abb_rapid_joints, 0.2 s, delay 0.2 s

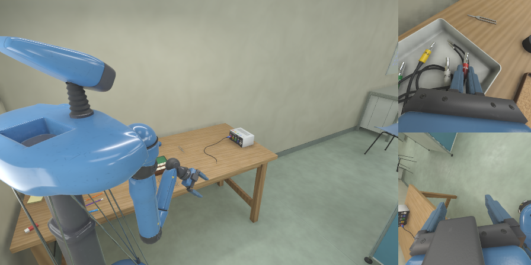R joints -10 -7 142 -40 -106 81, 417 -295 978, 43 -55 -72, -89 -11 -44, 94. L joints 79 24 73 44 -87 102, 332 706 831, 71 -1 -70, -1 -100 0, 12. Torso joints 641. Base. Camera -390 -729 1763, 78 44 -44, 49 -87 0
T_ROB_R: MoveAbsJ [-10.1,-6.6,141.5,-39.8,-106.1,80.5], vmax, fine, tool0;
T_ROB_R: g_MoveTo 94.0;
T_ROB_L: MoveAbsJ [79.2,23.9,72.7,44.3,-87.4,102.1], vmax, fine, tool0;
T_ROB_L: g_MoveTo 12.3;
Set_torso [641.5];
Set_base [0.0,0.0,0.0];

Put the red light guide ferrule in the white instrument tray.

T_ROB_L: g_MoveTo 23.3;
